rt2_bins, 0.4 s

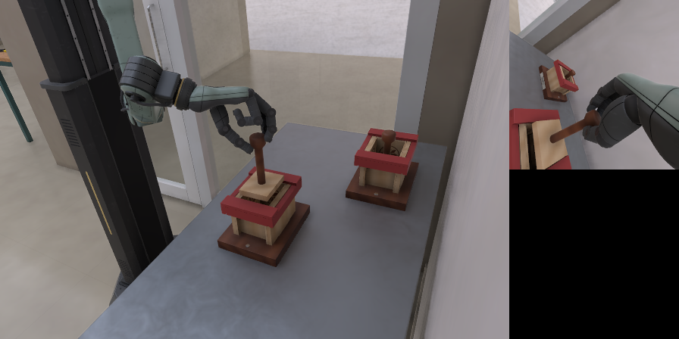R 543 -157 257, 52 0 -85, 63 67 38, 26, tips 20 32 148, 31 77 150, 8 78 149, -14 52 68. Base. Camera 878 -772 635, -41 73 -54, 89 44 -9

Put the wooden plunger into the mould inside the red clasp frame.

0 128 128 115 129 129 128 229 128 128 128 128 128 128 128 128 128 128 128 128 128 128 128
